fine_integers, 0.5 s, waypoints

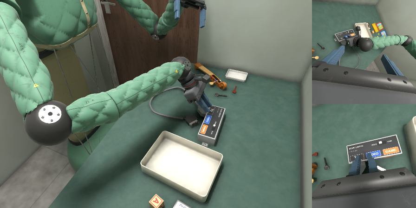R 787 4 83, 60 3 -80, 6 -100 1, 22. L 643 136 382, 30 -72 -63, -62 -65 44, 110. Camera 948 -657 725, -39 62 -68, 88 48 -7
78733,408,8339,-29699,-899,-9933,2169,64280,13621,38238,22590,-6654,7127,11000

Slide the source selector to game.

83391,-3310,7567,-29506,-871,-10194,0,64281,13547,38257,22597,-6665,7136,11000
